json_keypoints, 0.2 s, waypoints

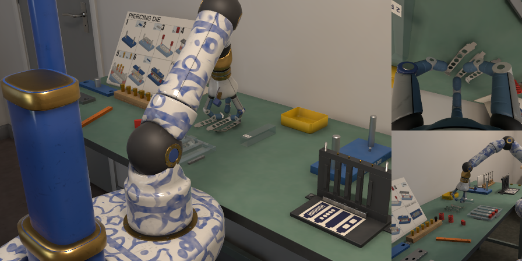R 560 294 46, 22 11 -97, -8 99 9, 31, tips 0 -27 133, 19 11 132, -18 11 132. Base. Camera -522 -790 663, 61 69 -40, 74 -67 -4
{"arm": {"points": [533.5, 280.3, 162.4, 562.6, 268.3, 43.8, 558.3, 319.0, 48.7], "thumb": [0.0, -27.5, 132.7], "index": [18.9, 10.9, 132.5], "middle": [-18.4, 11.0, 132.3]}, "base": [0.0, 0.0, 0.000]}

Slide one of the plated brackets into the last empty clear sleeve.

{"arm": {"points": [521.5, 303.7, 159.4, 557.6, 306.0, 43.0, 552.7, 348.0, 50.2], "thumb": [0.0, -21.4, 132.8], "index": [15.0, 8.7, 132.4], "middle": [-14.4, 8.9, 132.2]}, "base": [-0.1, 0.0, 0.000]}
